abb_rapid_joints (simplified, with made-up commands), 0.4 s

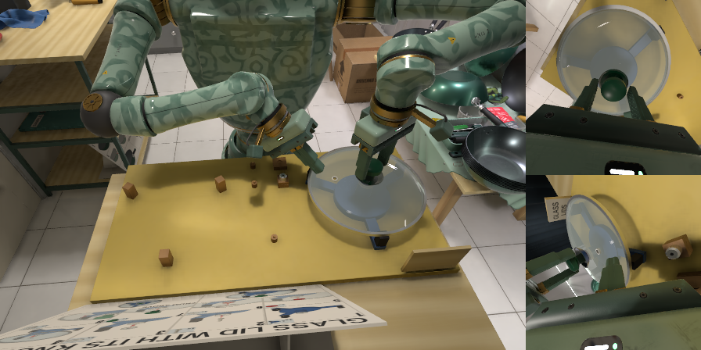R joints 79 12 -84 115 -152 70 -79, 410 149 87, 22 68 -70, -20 -67 -71, 0. L joints 122 57 -110 122 128 -99 132, 439 250 123, 0 1 -100, 63 -77 0, 53. Torso joints 235. Base. Camera 885 71 573, -67 -5 -74, -6 100 -2
T_ROB_R: MoveAbsJ [79.2,12.0,-83.8,114.6,-152.2,70.4,-79.0], v10, fine, tool0;
T_ROB_R: g_MoveTo 0.0;
T_ROB_L: MoveAbsJ [122.5,57.3,-109.9,122.3,127.6,-98.8,132.2], v10, fine, tool0;
T_ROB_L: g_MoveTo 52.6;
Set_torso [234.6];
Set_base [0.0,0.0,0.0];

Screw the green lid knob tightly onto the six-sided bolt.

T_ROB_R: MoveAbsJ [79.0,12.0,-84.1,114.1,-151.8,70.5,-79.3], v10, fine, tool0;
T_ROB_R: g_MoveTo 0.4;
T_ROB_L: MoveAbsJ [123.5,57.3,-110.9,122.1,127.8,-97.9,140.0], v10, fine, tool0;
T_ROB_L: g_MoveTo 6.1;
Set_base [0.1,-0.1,0.0];
